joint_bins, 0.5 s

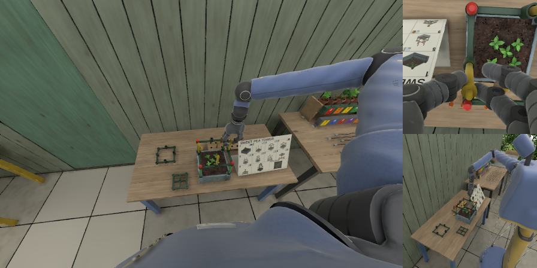R joints 97 56 -115 123 -71 -8 73, 593 -328 352, 1 0 -100, 14 99 0, 11, tips 0 -15 177, 15 25 178, -15 12 179. Torso joints 905. Base. Camera 132 -26 1037, 63 -15 -76, -23 -97 0

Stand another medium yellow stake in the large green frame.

125 127 128 127 130 126 127 0 128 128 128 128 128 128 128 128 128 128 128 128 128
